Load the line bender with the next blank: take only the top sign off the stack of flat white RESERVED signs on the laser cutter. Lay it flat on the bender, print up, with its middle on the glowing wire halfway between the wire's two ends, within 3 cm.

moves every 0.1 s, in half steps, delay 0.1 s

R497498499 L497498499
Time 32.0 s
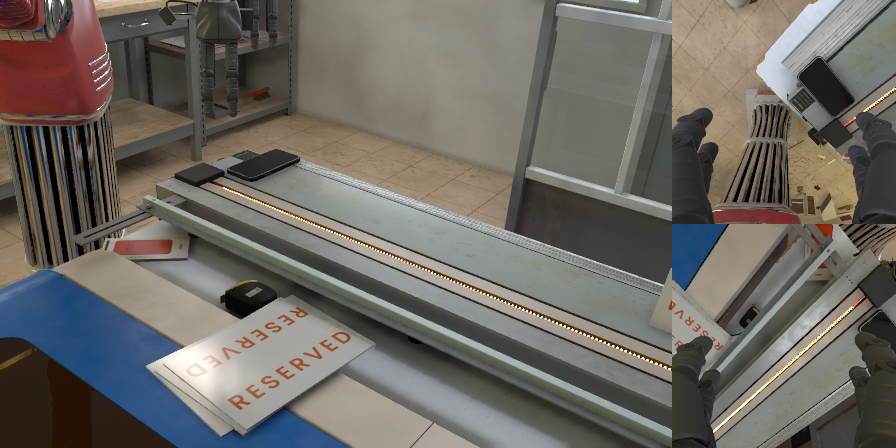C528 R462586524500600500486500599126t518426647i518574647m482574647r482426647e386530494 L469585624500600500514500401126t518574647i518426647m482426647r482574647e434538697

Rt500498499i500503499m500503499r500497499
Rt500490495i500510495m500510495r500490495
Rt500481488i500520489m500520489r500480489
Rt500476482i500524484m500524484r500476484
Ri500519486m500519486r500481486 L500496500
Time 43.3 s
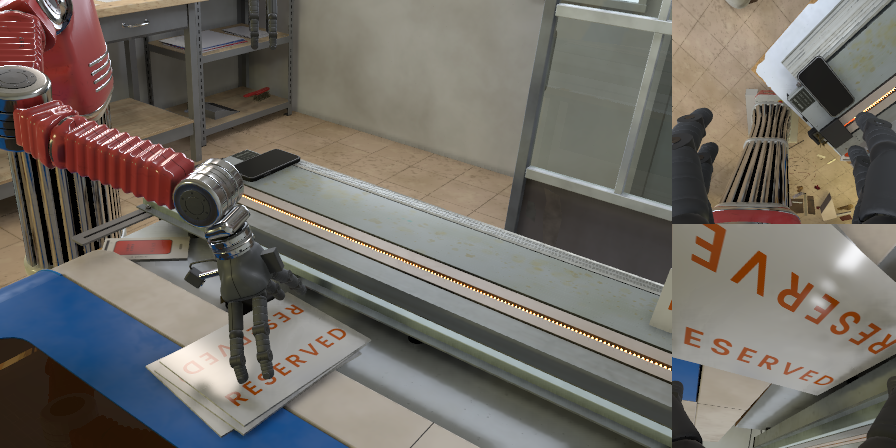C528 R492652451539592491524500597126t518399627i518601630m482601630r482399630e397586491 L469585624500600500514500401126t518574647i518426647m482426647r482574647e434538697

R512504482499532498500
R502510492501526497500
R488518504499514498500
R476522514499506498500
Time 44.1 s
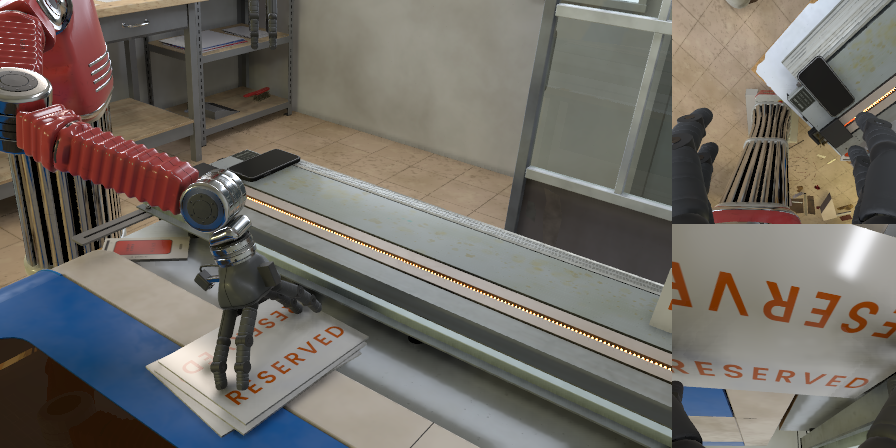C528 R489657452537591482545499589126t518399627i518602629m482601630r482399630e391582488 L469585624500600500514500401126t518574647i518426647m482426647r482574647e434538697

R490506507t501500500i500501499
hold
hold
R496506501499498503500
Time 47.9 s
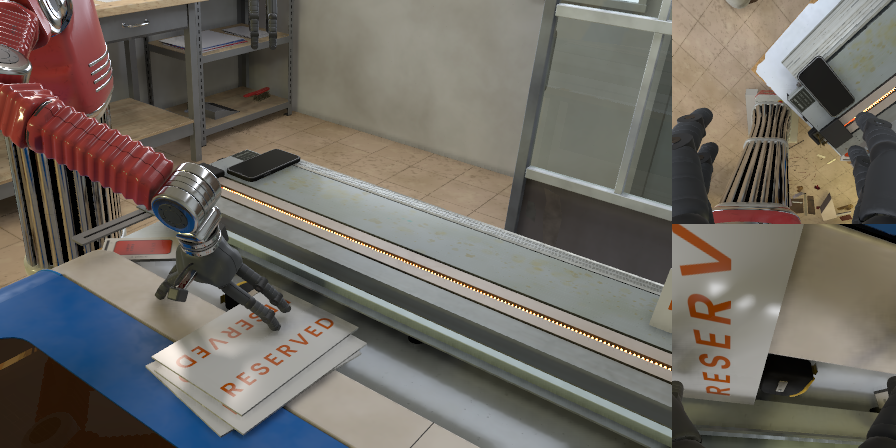C528 R468657478513594531407501537126t519399627i518601629m482601630r482399630e387574486 L469585624500600500514500401126t518574647i518426647m482426647r482574647e434538697

R517470476492510506500
R529478458484516509500
R542490444478520510500
R550498436475524513500t499500500
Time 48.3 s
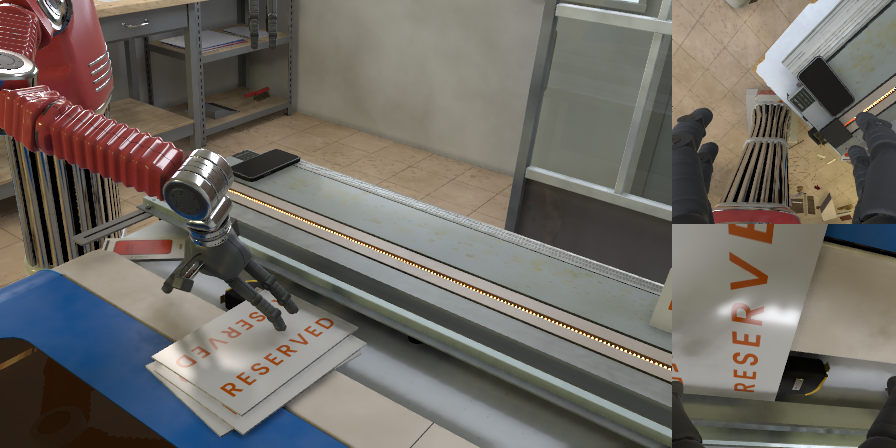C528 R473653470510597521411500546126t519399627i518601629m482601630r482399630e393580488 L469585624500600500514500401126t518574647i518426647m482426647r482574647e434538697

R549500434473526514500
R543504443476522512500
R532508456480518509500
R519516472487510506500
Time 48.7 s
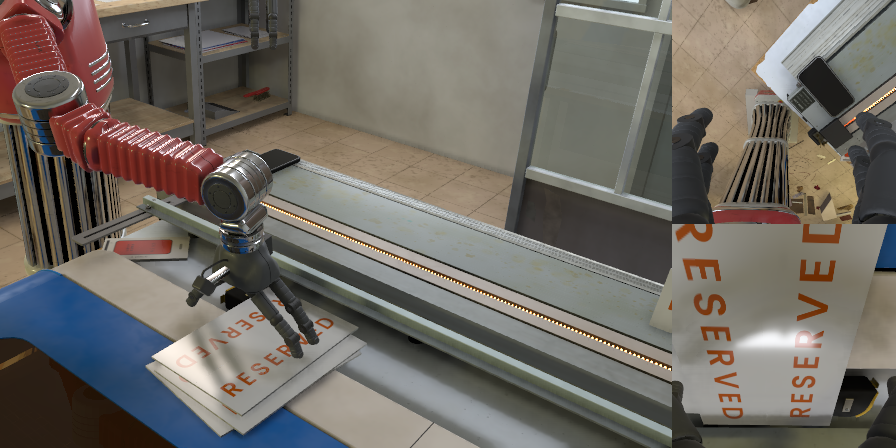C528 R482654458504600505420500560126t518399627i518601629m482601630r482399630e409587497 L469585624500600500514500401126t518574647i518426647m482426647r482574647e434538697

R508520487492504503500
R501520494
R499512498
R499506498
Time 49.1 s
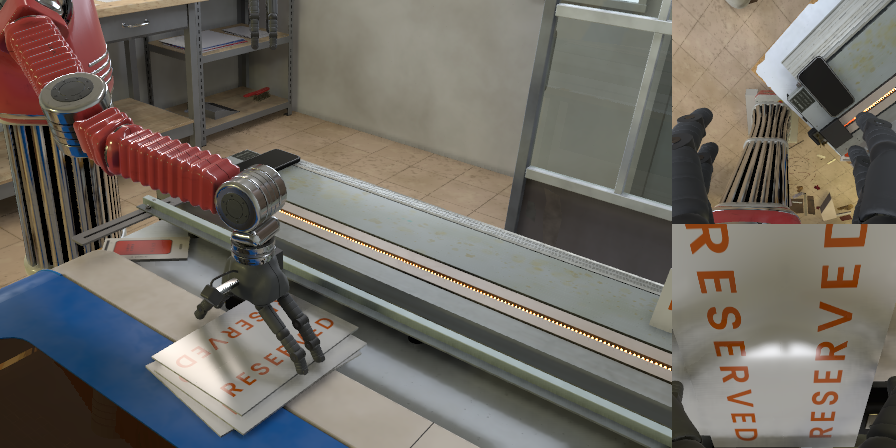C528 R483658456502600502421501561126t518399627i518601629m482601630r482399630e413589500 L469585624500600500514500401126t518574647i518426647m482426647r482574647e434538697

hold
hold
hold
R497498499501502497500t500504503i500496503m500496503r500504503
R499500498t500505505i500494504m500494504r500506504
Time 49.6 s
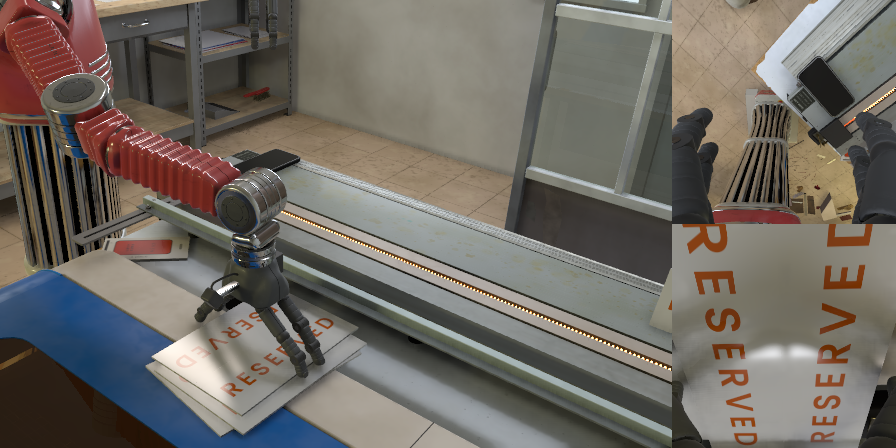C528 R483659456503600501421501561126t518399627i518601629m482601630r482399630e413589500 L469585624500600500514500401126t518574647i518426647m482426647r482574647e434538697

Rt500505504
Rt500505504i500495502m500495502r500505502
Rt500503502i500498501m500498501r500502501
Rt500505503i500496503m500496503r500505503
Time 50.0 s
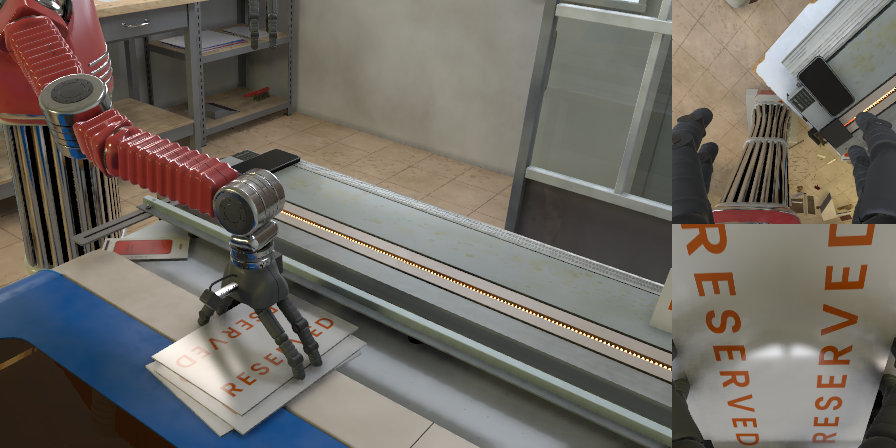C528 R483659456504600501421502562126t518405632i518595633m482595633r482405633e413589500 L469585624500600500514500401126t518574647i518426647m482426647r482574647e434538697

hold
Rt500504502i500496503m500496503
Rt500503502
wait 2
R494498502503496501500
R489498505503490501500
R484498509501482502500
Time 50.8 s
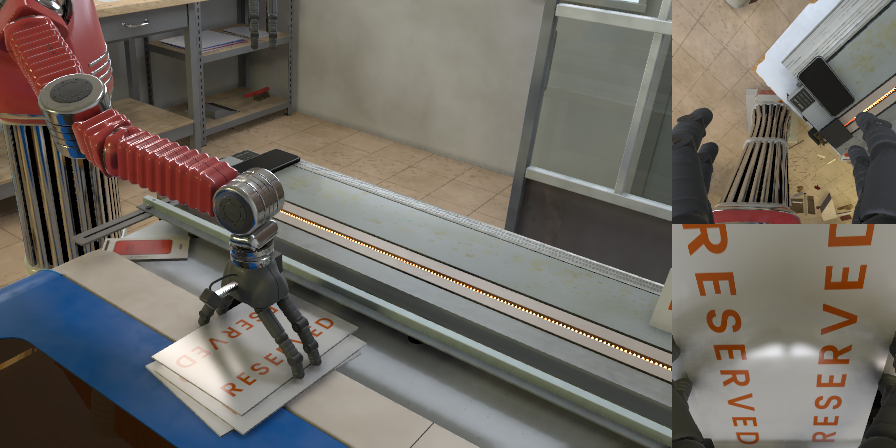C528 R483659456504600502420502560126t518405632i518595634m482594634r482405633e412589499 L469585624500600500514500401126t518574647i518426647m482426647r482574647e434538697

R478498510501476502500
R473498514501468502500
R468498517501462502500
R468498520501460502500
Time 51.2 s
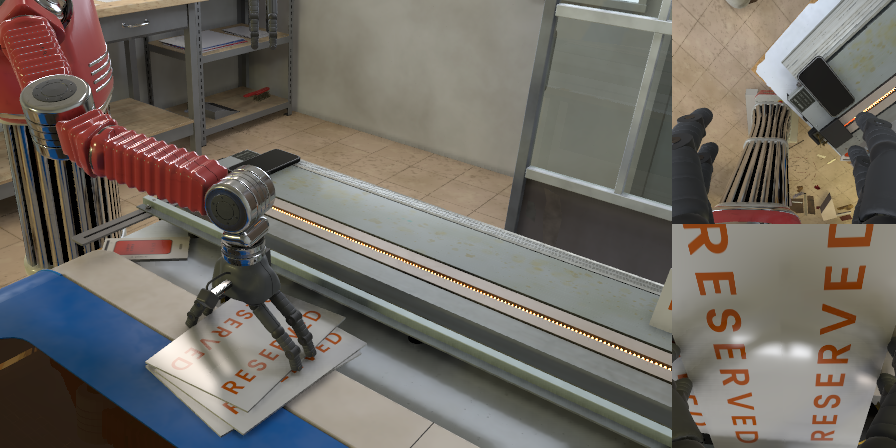C528 R479658459503600502411502545126t518405632i518594634m482594634r482405633e404588494 L469585624500600500514500401126t518574647i518426647m482426647r482574647e434538697

R468498520501460502500r500504503
R471498518501462502500m500498501
R473500517501462502500t500504503i500497502m500497502r500505504
R474500518501460502500i500496502m500497502r500505503
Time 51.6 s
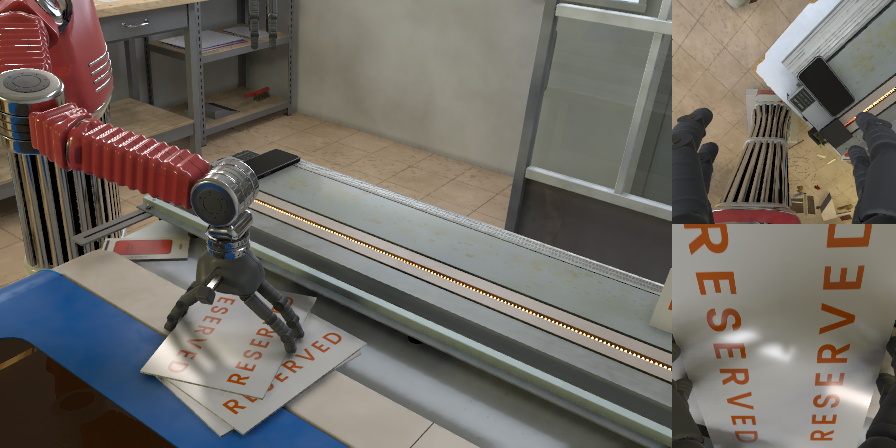C528 R473658462502600503402502518126t518406632i518594634m482593635r482405634e396583490 L469585624500600500514500401126t518574647i518426647m482426647r482574647e434538697

R475500520501460502500
R476500519501462502500m500496502
R478500518501462502500t500504503i500496502r500505503
R481502515501460502500t500506504i500495503m500496502r500506504
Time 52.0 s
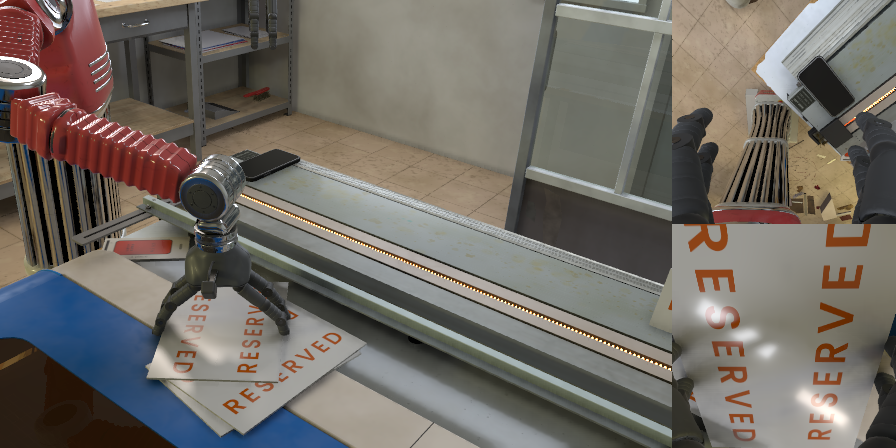C528 R468658466502600503400502491126t518407633i518591635m482591636r482407634e391578488 L469585624500600500514500401126t518574647i518426647m482426647r482574647e434538697

R484502516502460503500t500504503i500497502m500498501r500505503
R486502515501460504500t500504503i500499501m500499500
R487504516501460504500r500502501
R490504514498460504500m500501499
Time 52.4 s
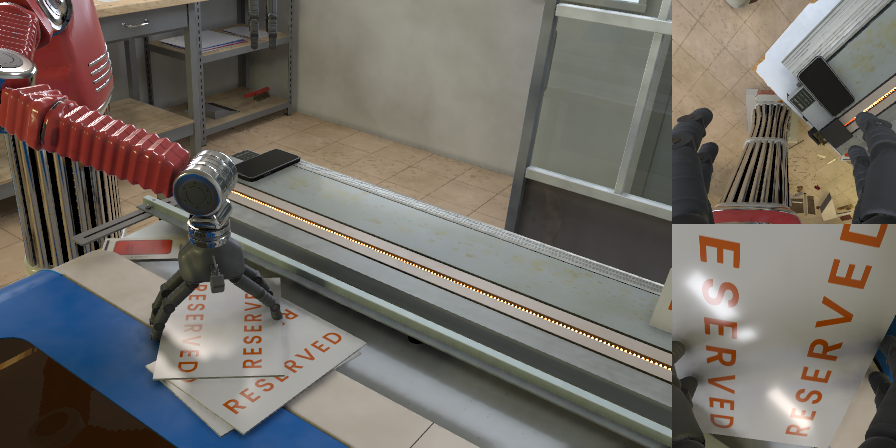C528 R466658469501600504407503464126t519408635i518589637m482588637r482409636e389575487 L469585624500600500514500401126t518574647i518426647m482426647r482574647e434538697

R492504513498460504500i500500499
R496504512499460503500t500503502
R498504511499462503500m500501499r500501500
R501502509498466504500t500502502i500501500
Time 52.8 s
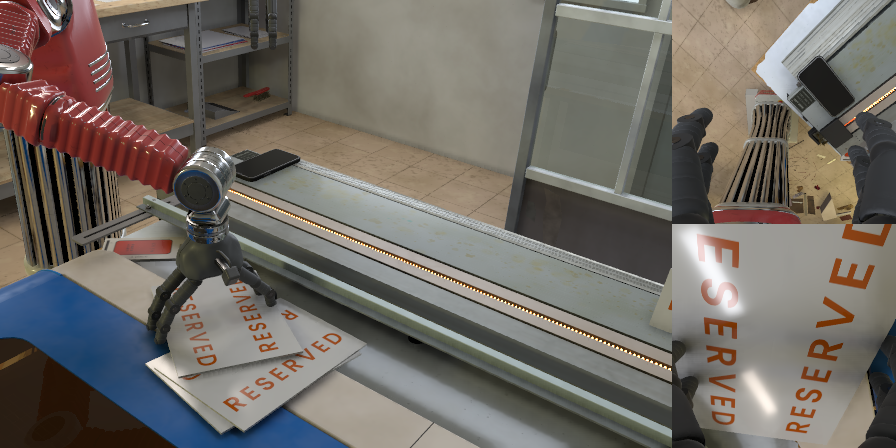C528 R464658472500600504420502440126t519408635i518590636m482589636r482410636e388574486 L469585624500600500514500401126t518574647i518426647m482426647r482574647e434538697

R502502506498470504500m500501500
R502502506499478503500t499500499i500501499m500502499r500498499
R499502503499486503500m500502499
hold
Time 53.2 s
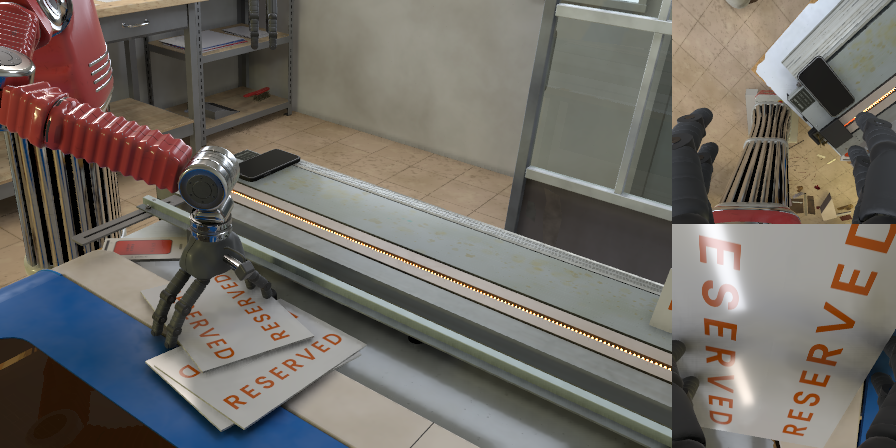C528 R465658473498600504433502426126t519407634i518591635m482590636r482410635e389575487 L469585624500600500514500401126t518574647i518426647m482426647r482574647e434538697

Ri500501500
Rt500502502i500500501m500499501r500501501
Rt500503503i500497502m500497502r500503502
R500498500
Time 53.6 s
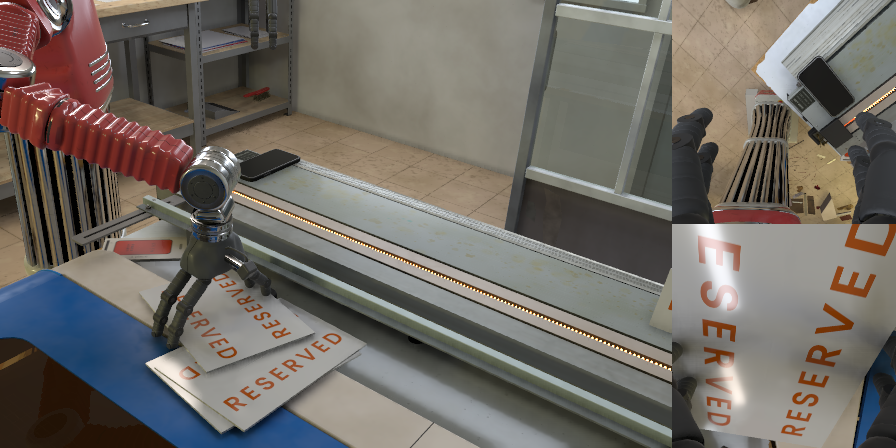C528 R465658473498600504434501425126t519407634i518591635m482591635r482409635e389576487 L469585624500600500514500401126t518574647i518426647m482426647r482574647e434538697

R499494498t500502501i500499500m500499500r500501500
R498488497t500499499i500503498m500504498r500497498
R493478493t500498498i500505497m500507496r500494497
R487470492t500498498i500505497r500495497
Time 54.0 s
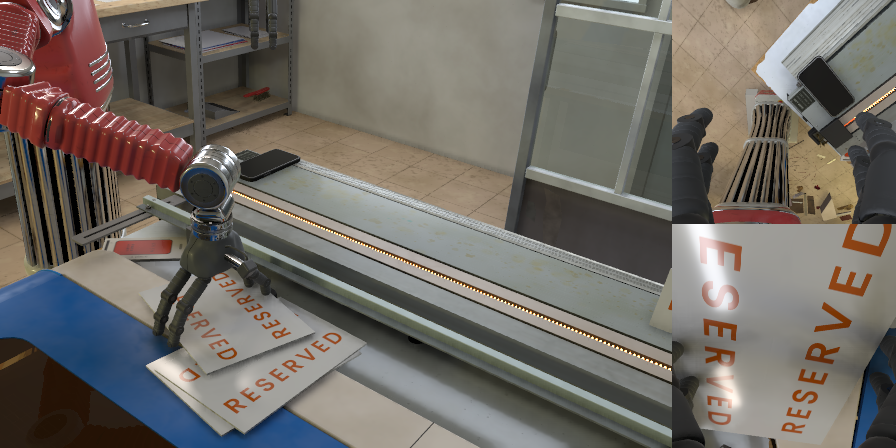C528 R464657473497600503434501425126t519407634i518591635m482591635r482409635e388574487 L469585624500600500514500401126t518574647i518426647m482426647r482574647e434538697

R485470493
R487476495i500502499
hold
R496494498
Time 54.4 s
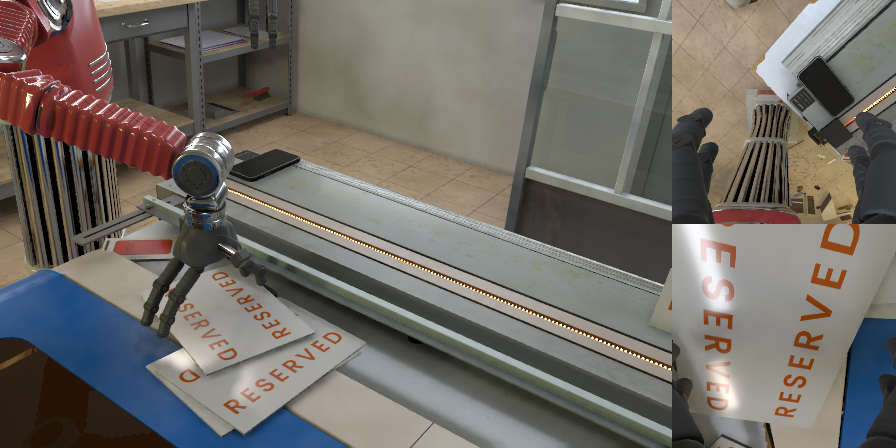C528 R462652472497600503434500425126t519405632i518595633m482595633r482406633e386570486 L469585624500600500514500401126t518574647i518426647m482426647r482574647e434538697

hold
hold
R500482500t500501501i500498501m500498501r500502501
R498470501501500497500t500505504i500494504m500494504r500506504
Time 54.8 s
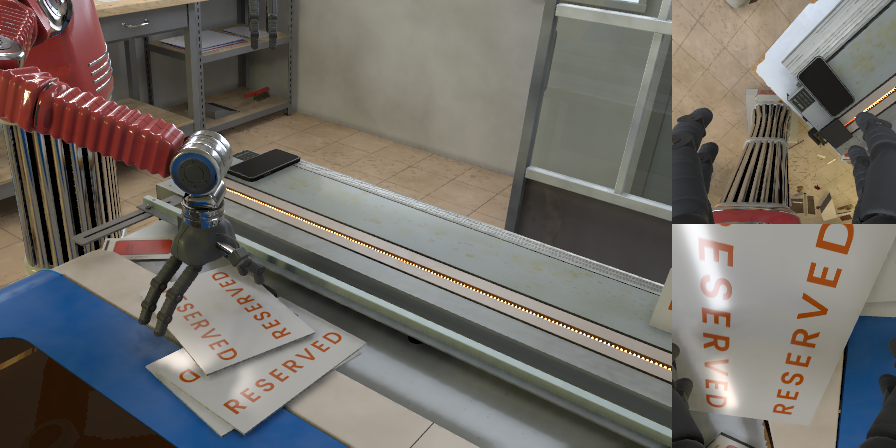C528 R462651472497600503434500425126t519405632i518595633m482595633r482406634e386570486 L469585624500600500514500401126t518574647i518426647m482426647r482574647e434538697

R493468507503510491500t500508507i500491506m500491506r500509506
R487478514507518483500t500510508i500489508m500489508r500511508
R484482519513524476500t500511508i500489508m500489508r500511508e462432497
R483484521513526474500t500511507i500489507m500489507r500512507e454436500
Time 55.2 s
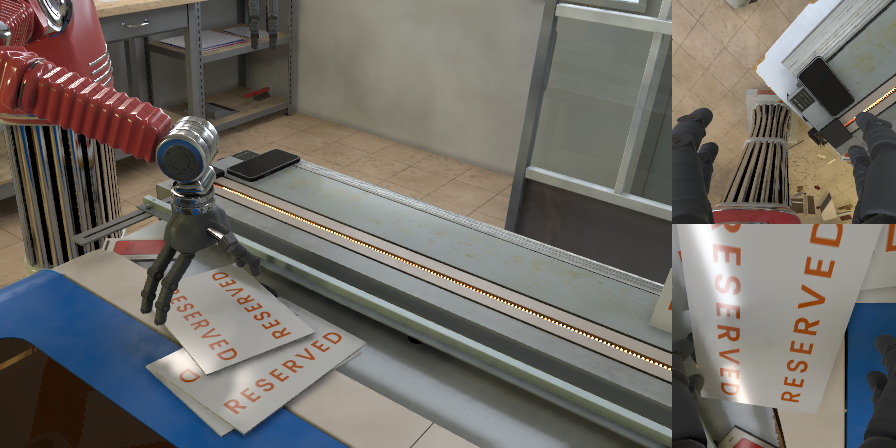C528 R460647474508599507427511432126t519416641i518584641m482584641r482417641e380559485 L469585624500600500514500401126t518574647i518426647m482426647r482574647e434538697

R483484524513526474500t500511505i500488505m500488505r500512505e452436504
R481484525513526474500t500509503i500488503m500488503r500512503
R481482528512526475500t500507502i500489502m500489502r500510502
R481484528511528473500t500504501i500491501m500491501r500509501
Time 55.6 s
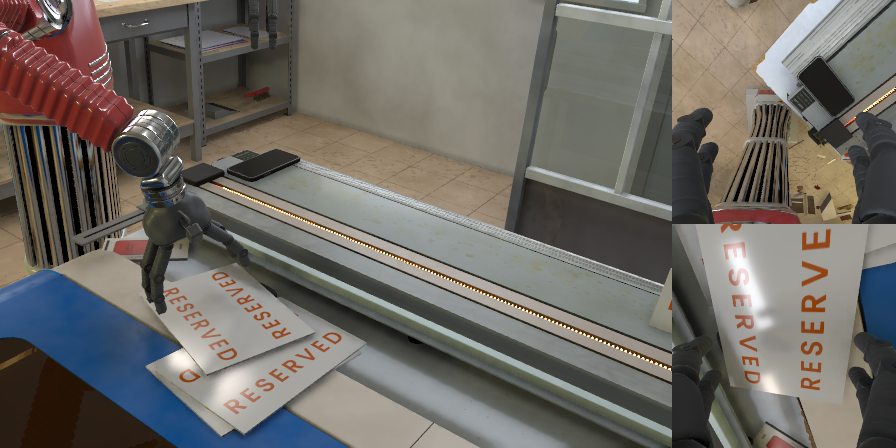C528 R458644480528595512420530448124t519429647i518569646m482569646r482431647e371546486 L469585624500600500514500401126t518574647i518426647m482426647r482574647e434538697

R482486530511528473500t500504500i500491500m500491500r500510500
R483486529509528474500t500506500i500490500m500490500r500511500
R484488530507528475500t500508500i500489500m500490500r500511500
R486490532506530477500t500509500i500489500m500489500r500510500
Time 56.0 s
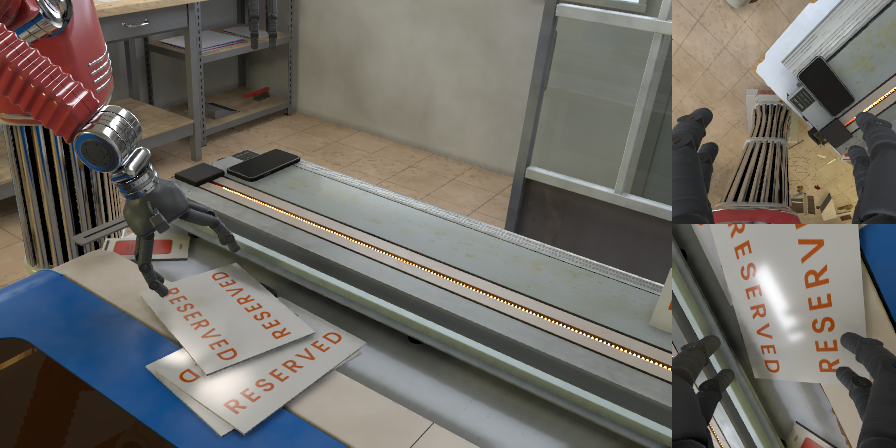C528 R455641486547587510418548468104t519436647i518557647m482557647r482444647e363538489 L469585624500600500514500401126t518574647i518426647m482426647r482574647e434538697

R487492531505528479500t500509500i500489500m500489500r500511500
R491494528505526479500t500509500i500489500m500489500r500511500
R492496527505526479500t500508500i500489500m500489500r500511500
R493498529504526481500t500509500i500495500m500495500r500504500e572448530
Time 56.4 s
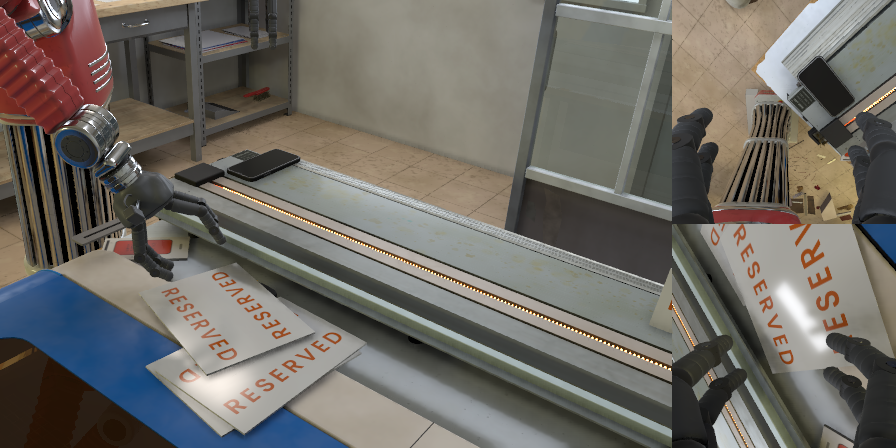C528 R453640491561579503422560485079t519448647i518544647m482544647r482457647e370526494 L469585624500600500514500401126t518574647i518426647m482426647r482574647e434538697

R493498529502530482500t500509500i500495500m500495500r500505500
R493500529502532482500t500509500i500496500m500496500
R492504527501534480500t500500499i500498500m500498500r500502500
R493508529501534480500t500507499i500484498m500484498r500515498
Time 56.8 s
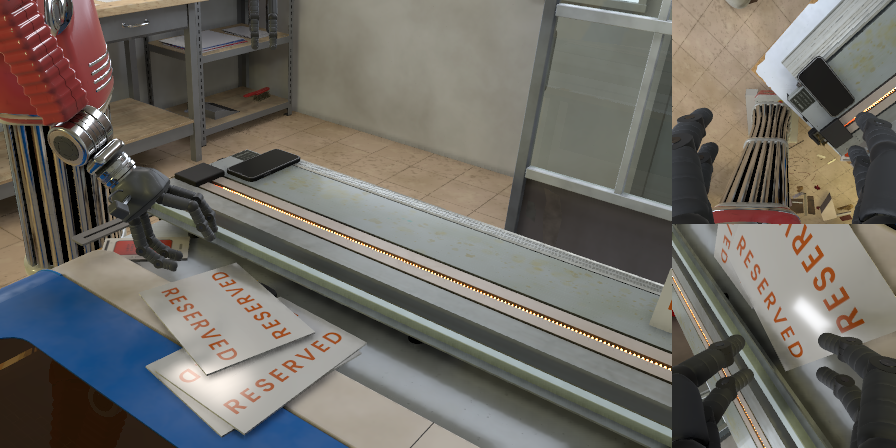C528 R452641497570571489429570503065t519457647i518539647m482539647r482461647e383522498 L469585624500600500514500401126t518574647i518426647m482426647r482574647e434538697

R494510526499534481500t500502500i500499500m500499500r500501500
R495512525499534481500t500505500r500498500
R497516524500534483500
R498520521499534484500
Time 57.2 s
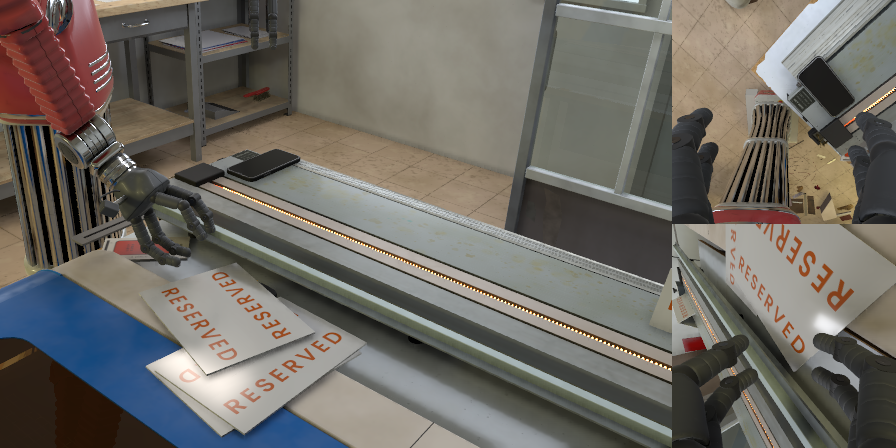C528 R451643502573562472441579519059t519462647i518537647m482537647r482463647e387531494 L469585624500600500514500401126t518574647i518426647m482426647r482574647e434538697

R496526519497536482500
R499534516496534483500
R500538510495530486500
R499536503495522489500
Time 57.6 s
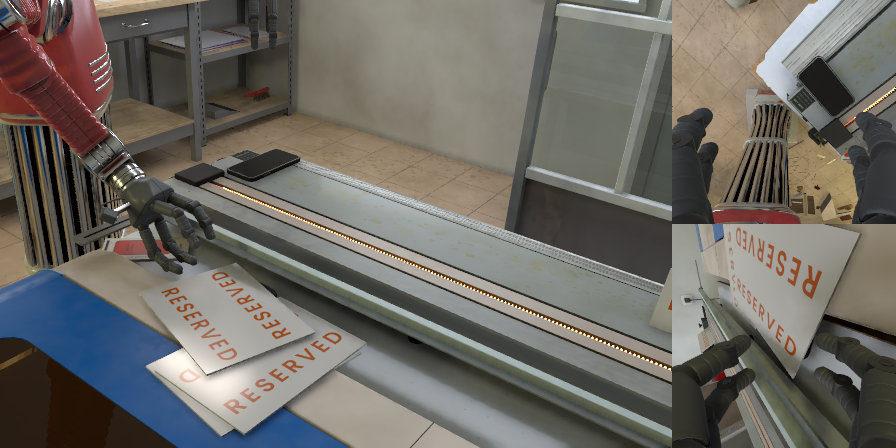C528 R451650505570553453456585530059t519462647i518537647m482538647r482463647e386554487 L469585624500600500514500401126t518574647i518426647m482426647r482574647e434538697

R500524500495512493500
R500512500
hold
hold
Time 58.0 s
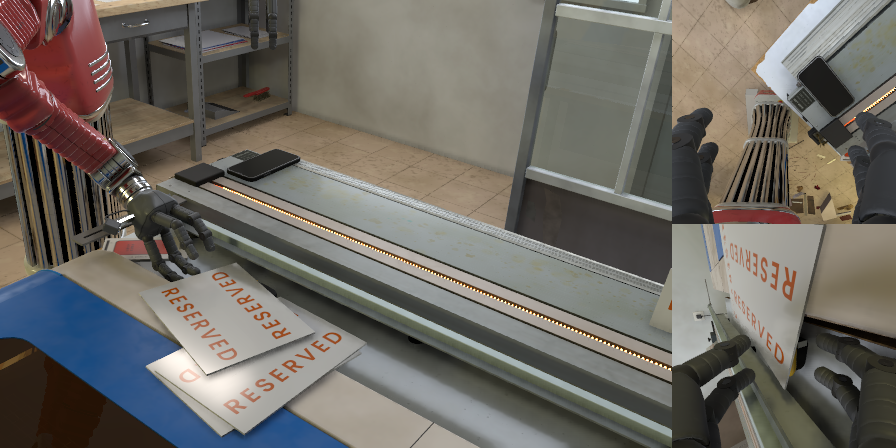C528 R451654505569550448460586530059t519462647i518538647m482538647r482463647e385564486 L469585624500600500514500401126t518574647i518426647m482426647r482574647e434538697

hold
R503500498t500503500i500497500m500497500r500503500
R508502494t500505500i500495500m500495500r500505500
R516506489t500505500i500495500m500495500r500505500
R523508487t500505500i500495500m500495500r500505500
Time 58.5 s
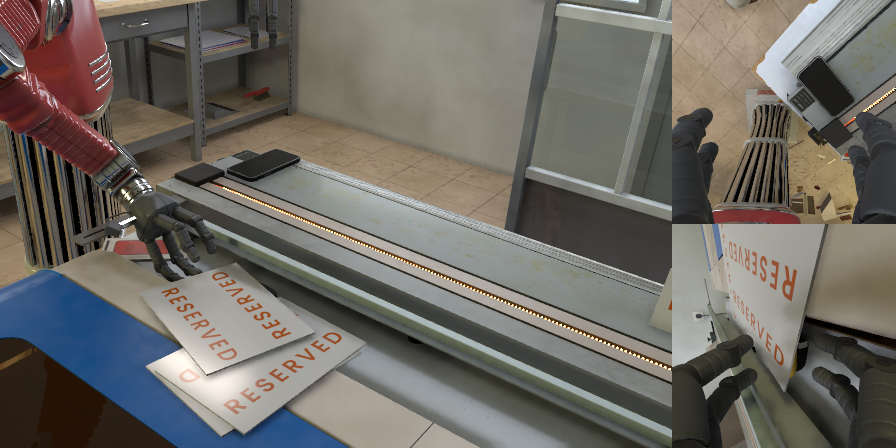C528 R453655503569550448460586530051t519466647i518534647m482534647r482466647e385564485 L469585624500600500514500401126t518574647i518426647m482426647r482574647e434538697

R529508482t500505500i500495500m500495500r500505500
R530506479t500505500i500495500m500495500r500505500
R528504478t500505500i500495500m500495500r500505500
R524500481t500505500i500495500m500495500r500505500
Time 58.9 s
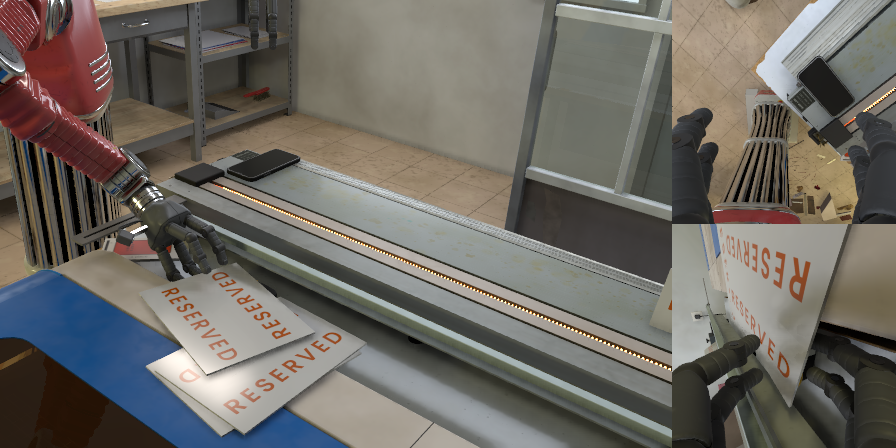C528 R459657499569550448460587530039t519472647i518528647m482529647r482472647e384567485 L469585624500600500514500401126t518574647i518426647m482426647r482574647e434538697

R519498485t500505500i500495500m500495500r500505500
R510498490t500505500i500495500m500495500r500505500
R505498497t500505500i500495500m500495500r500505500
Rt500505500i500495500m500495500r500505500
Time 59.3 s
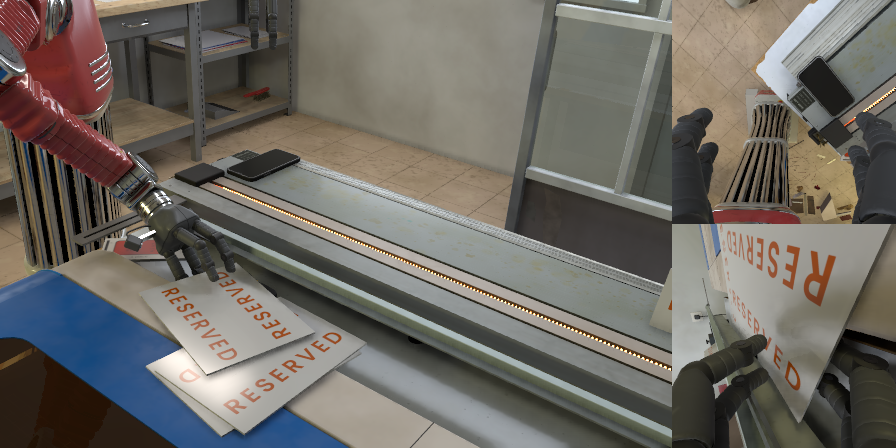C528 R462657497569550448460586530027t519479647i518522647m482523647r482478647e384567485 L469585624500600500514500401126t518574647i518426647m482426647r482574647e434538697

Rt500505500i500495500m500495500r500505500
Rt500505500i500495500m500495500r500505500
Rt500505500i500495500m500495500r500505500
Rt500505500i500495500m500495500r500505500
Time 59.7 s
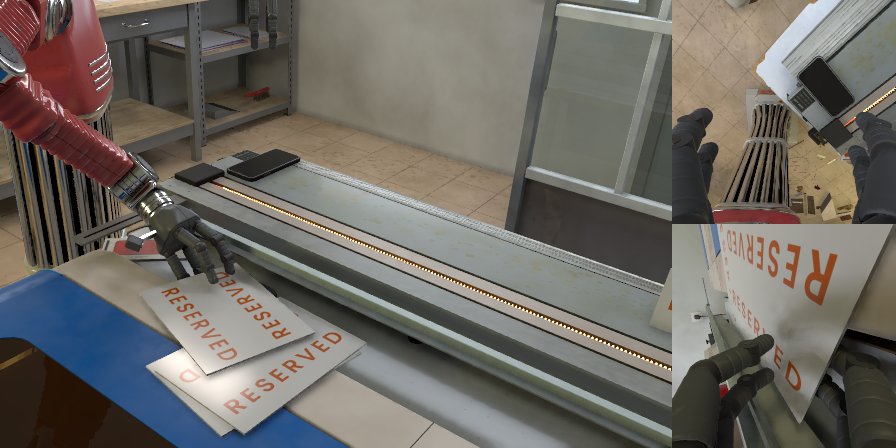C528 R462657497569550448460586530015t519485647i518517647m482517647r482483647e384567485 L469585624500600500514500401126t518574647i518426647m482426647r482574647e434538697

Rt500505500i500495500m500495500r500505500
Rt500505500i500495500m500495500r500505500
Rt500505500i500494500m500494500r500505500
Rt500505500i500494500m500494500r500506500
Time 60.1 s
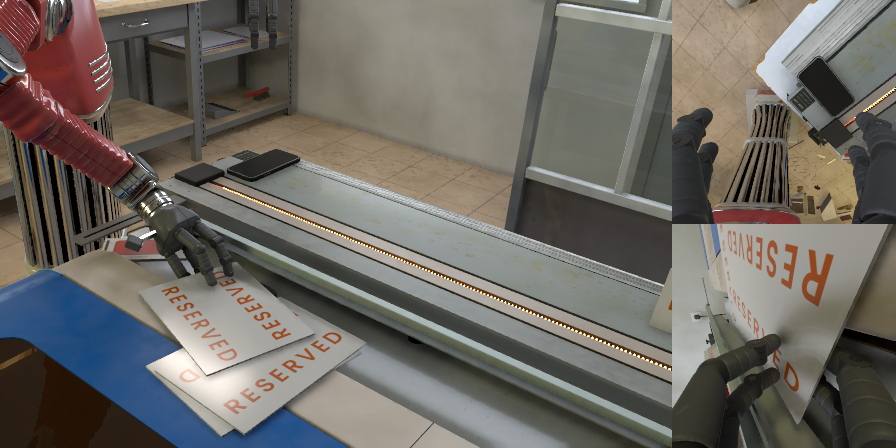C528 R462657497569550448460586530004t519491647i518512647m482512647r482489647e384567485 L469585624500600500514500401126t518574647i518426647m482426647r482574647e434538697

Rt500501500i500499500m500499500r500506500
Rt500502499i500496498m500497498r500502499
Rt500511494i500482491m500482491r500514492
Rt500521488i500469482m500469482r500527483
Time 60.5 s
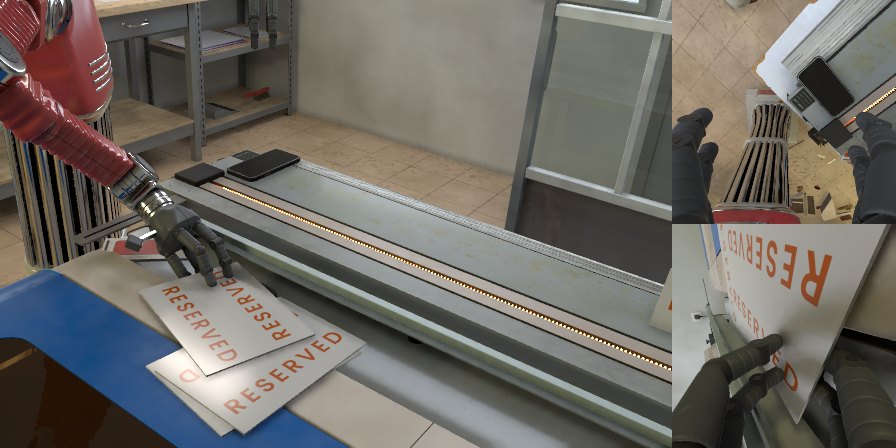C528 R462657497569550448460587530001t519493646i518510647m482510647r482493646e384567485 L469585624500600500514500401126t518574647i518426647m482426647r482574647e434538697

Rt500526484i500463475m500463475r500534476
R497496499498500501500m500464476
R495492496497500502500t500523486r500534477
R494486495495500506500i500463475
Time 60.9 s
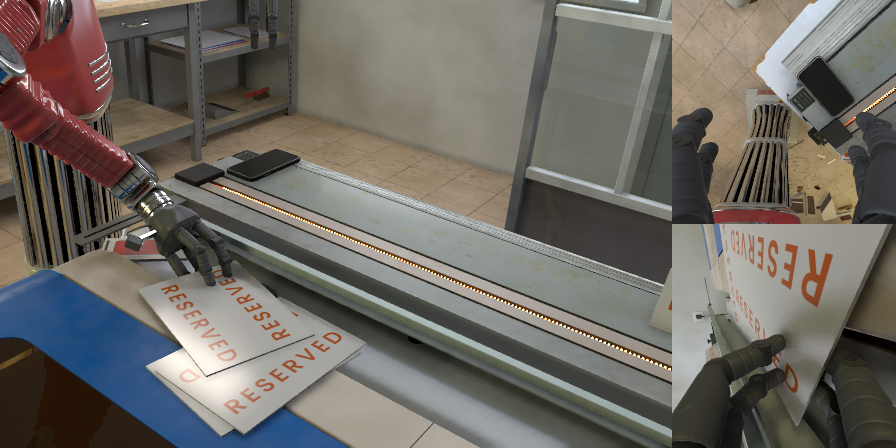C528 R462656497569549447460587529000t519495645i518509646m482509646r482494646e384567485 L469585624500600500514500401126t518574647i518426647m482426647r482574647e434538697

R492482491491500508500m500464476
R490478485490500510500
R485476479488502508500
R483474475491502504500
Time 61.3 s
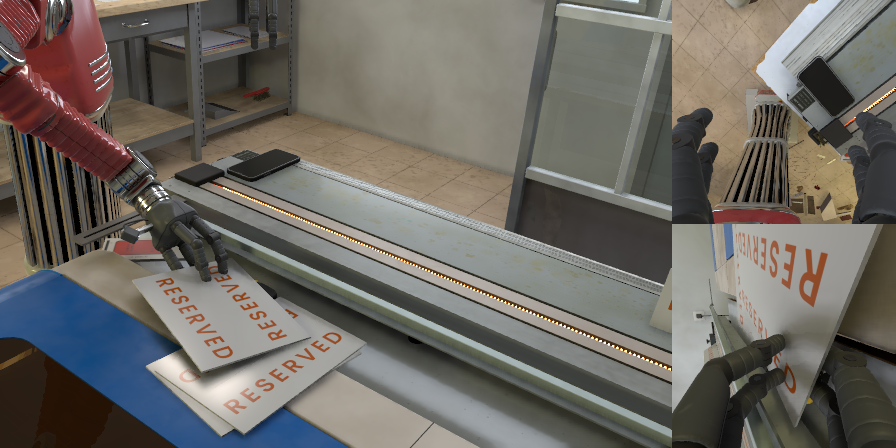C528 R460652494567549444456587522000t519495645i518508646m482508646r482493646e385562486 L469585624500600500514500401126t518574647i518426647m482426647r482574647e434538697

R482472474493500500500
R485462474495500493500
R488450479498500490500m500467478
R496432483499500481500
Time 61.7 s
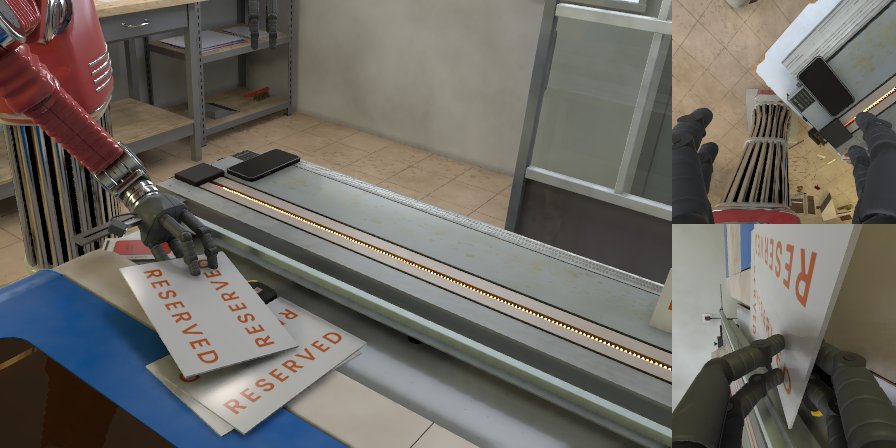C528 R457645489569544442459589519000t519495645i518508646m482506645r482493645e386551487 L469585624500600500514500401126t518574647i518426647m482426647r482574647e434538697

R504418488498500477500
R512404489496498473500i500465477m500469480
R519398489492498474500e499440520
R522408490491500477500t500525485i500467479m500471482r500535476
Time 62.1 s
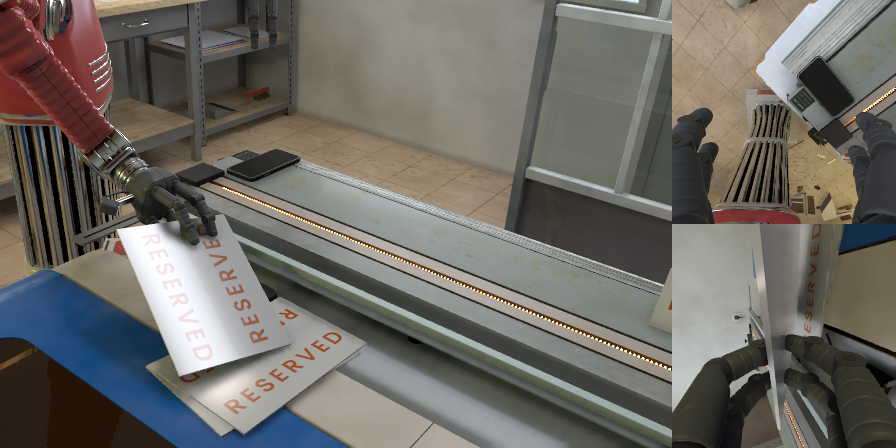C528 R459627486576530442475595517000t519494646i518506645m482504644r482492646e385538491 L469585624500600500514500401126t518574647i518426647m482426647r482574647e434538697

R523418491489500481500t500525484i500468479r500536474
R517438493491500487500
R511458495493500490500
R505480497
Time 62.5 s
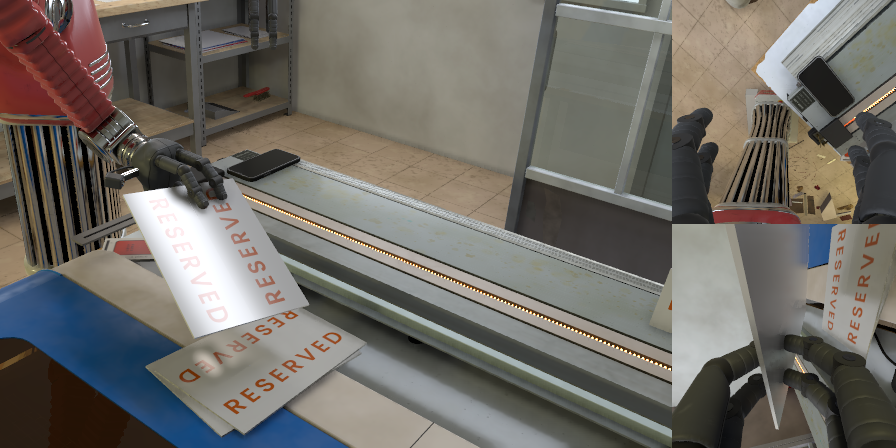C528 R463614485579519441485598512000t519494646i518506645m482504644r482492646e384532493 L469585624500600500514500401126t518574647i518426647m482426647r482574647e434538697

hold
R499496498497500499500t500526483i500469480m500472483
hold
hold
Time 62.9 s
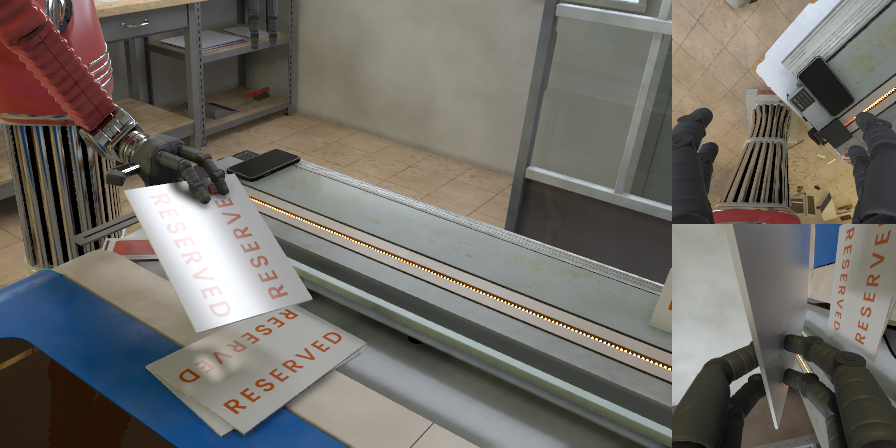C528 R463613485579518441486598511000t519494646i518506645m482505644r482492646e384532493 L469585624500600500514500401126t518574647i518426647m482426647r482574647e434538697

R509498503499498498500
R525498507
R545498513500496500500m500473484r500537473
R563500517500494500500
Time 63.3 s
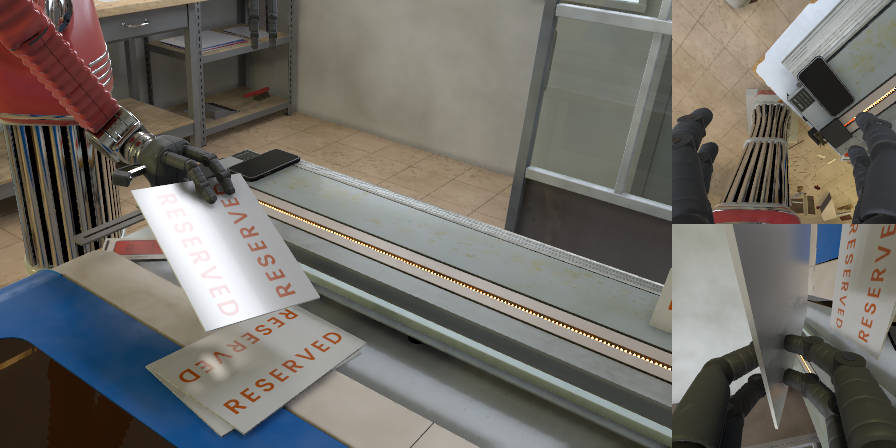C528 R468614486580518442486598511000t519494646i518506645m482505644r482492646e385535492 L469585624500600500514500401126t518574647i518426647m482426647r482574647e434538697

R585500521499490498500
R598502525497490499500
R604500528498490501500e514588481
R603500529500488500500e506608481
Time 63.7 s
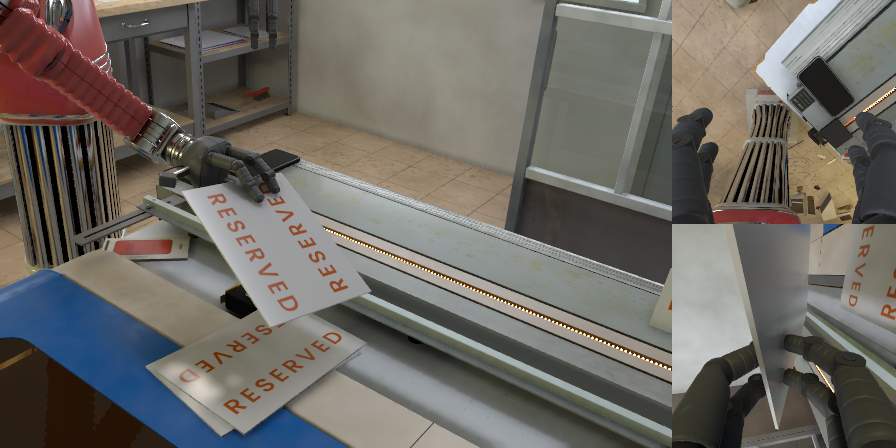C528 R488614491583518447485598509000t519494646i518506645m482505644r482492646e387550488 L469585624500600500514500401126t518574647i518426647m482426647r482574647e434538697

R591498527500490500500e493632483 Le500500500
R577498520499492498500i500469481m500474485e483660493
R572500516499492498500e487672509
R585498524499490498500e512660528
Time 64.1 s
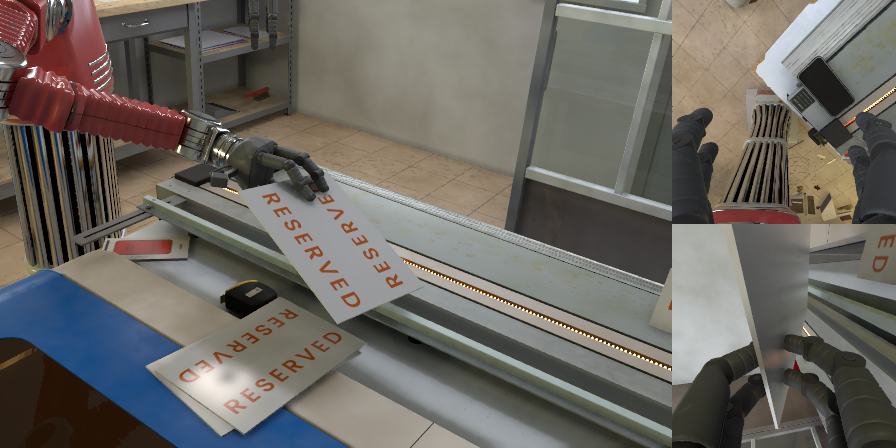C528 R505615495586518452485598509000t519494646i518506645m482505644r482492646e385580487 L469585624500600500514500401126t518574647i518426647m482426647r482574647e434538697

R593500526500490500500e538630541
R601498530499488498500t499527482r500537472
R607498531499488498500
R607500531499488498500
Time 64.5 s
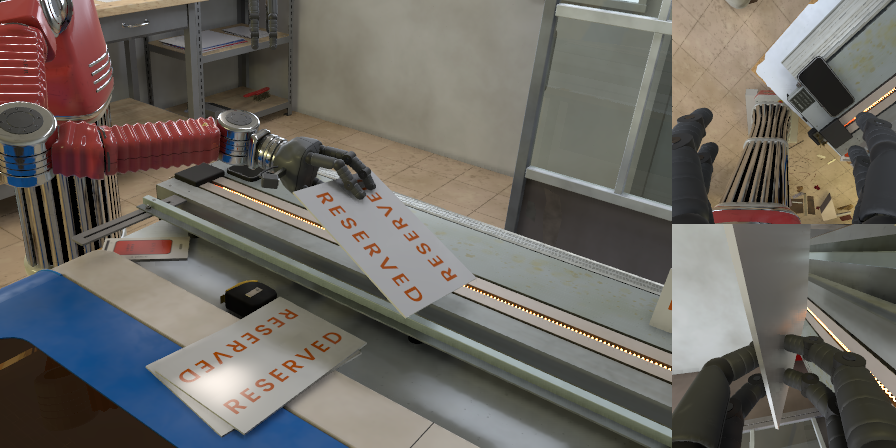C528 R526615500589518458484598508000t518494646i518506645m482505644r482492646e396603496 L469585624500600500514500401126t518574647i518426647m482426647r482574647e434538697

R604500530499488498500
R594506527499488503500
R583514525501490504500t500527482i500470482m500474486
R562528520502492510500
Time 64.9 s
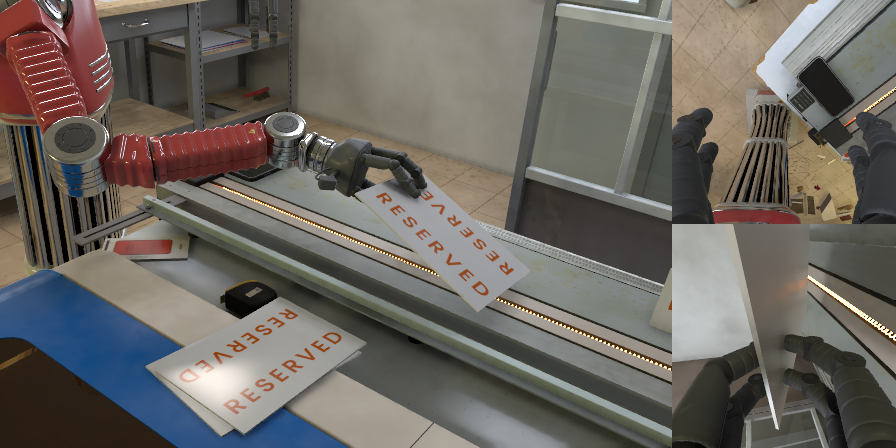C528 R546618506591520464482598507000t518494646i518506645m482505644r482493646e412608508 L469585624500600500514500401126t518574647i518426647m482426647r482574647e434538697

R540546516505494518500
R516556509509498523500
R501562504511500526500
R492558503511500529500
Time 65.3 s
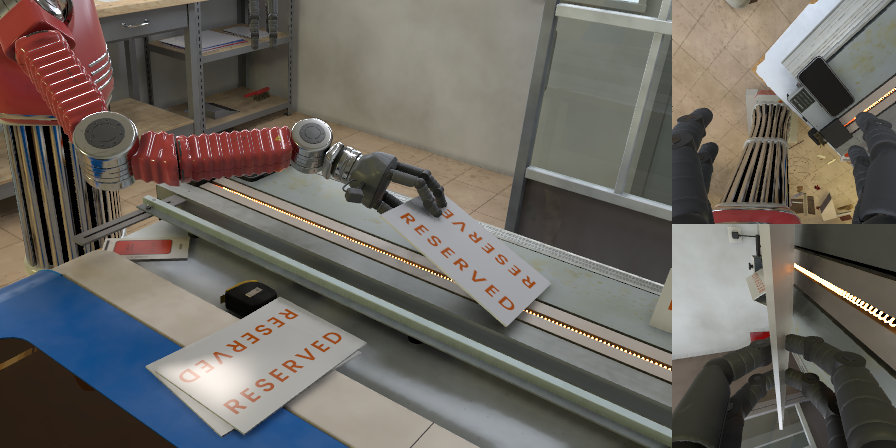C528 R551630508588535468467594512000t518495646i518507645m482506645r482493646e418607512 L469585624500600500514500401126t518574647i518426647m482426647r482574647e434538697

R491550501509500530500i500468480
R491540501509500528500i500467479m500471483
R492528503508500522500
R494518502507500517500i500465477m500469481r500535474
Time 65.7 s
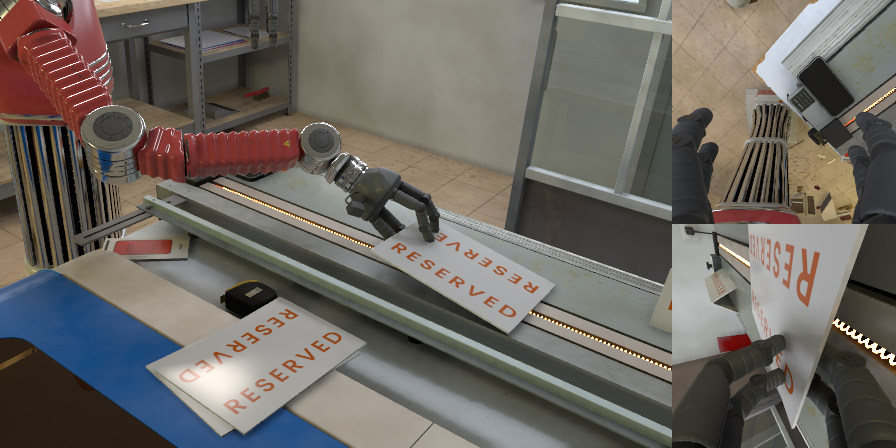C528 R550639509580552471451585518000t518496645i518508647m482508647r482494645e421605513 L469585624500600500514500401126t518574647i518426647m482426647r482574647e434538697

R496510501504500512500
R497502499503500508500t500524484m500467479r500534475
hold
hold
